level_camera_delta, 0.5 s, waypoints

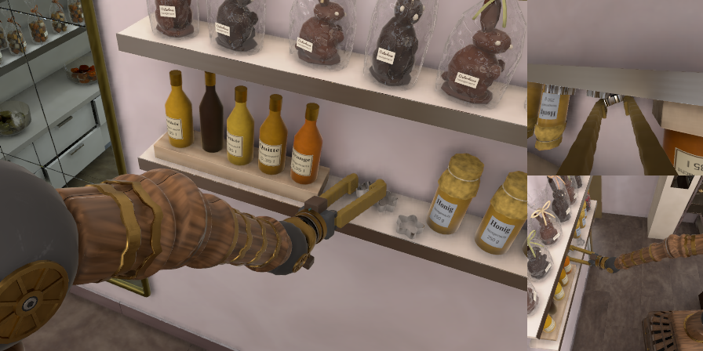R 257 667 762, 63 19 75, -77 26 58, 44. Camera 701, 3 64 76, 100 -4 0

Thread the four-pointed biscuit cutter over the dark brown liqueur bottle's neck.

R492493498503498503495
